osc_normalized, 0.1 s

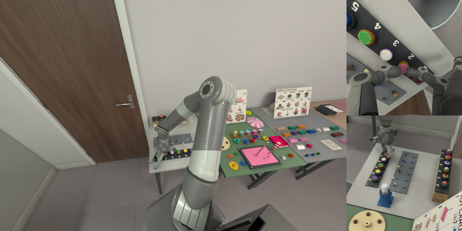R 443 -94 31, 1 0 -100, -27 96 0, 9, tips 0 -19 153, 30 121 160, 0 14 155, -30 121 160. Camera 8 111 827, 64 -41 -65, -54 -84 0

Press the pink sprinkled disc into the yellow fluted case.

[-0.001, -0.002, -0.007, 0.000, 0.000, 0.000, 0.87, 0.000, 0.000, 0.000, 0.000, -0.011, 0.009, 0.000, 0.000, 0.000, 0.000, 0.000, 0.000]
